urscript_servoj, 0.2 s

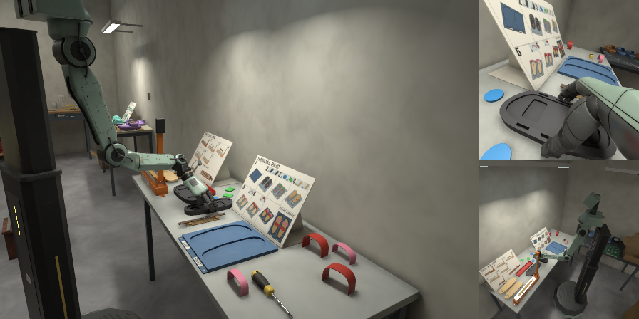R joints 4 9 70 -44 -74 126, 567 -186 23, 37 -15 -92, -35 -94 1, 102, tips 19 -3 149, 30 118 150, 8 118 150, -13 49 72. Torso joints 809. Base. Camera -451 -1214 644, 75 61 -26, 64 -77 1
servoj([0.0712, 0.1594, 1.2153, -0.7754, -1.2935, 2.1908])
rq_move(29)
set_thumb([0.019, -0.003, 0.149])
set_index([0.030, 0.118, 0.150])
set_middle([0.008, 0.118, 0.150])
set_ring([-0.013, 0.049, 0.072])
set_torso([0.809])
set_base([0.000, 0.000, 0.0000])

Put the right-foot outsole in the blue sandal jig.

servoj([0.0714, 0.1575, 1.2240, -0.7737, -1.2980, 2.1860])
rq_move(62)
set_thumb([0.020, 0.025, 0.150])
set_index([0.030, 0.103, 0.152])
set_middle([0.008, 0.105, 0.150])
set_ring([-0.013, 0.050, 0.069])
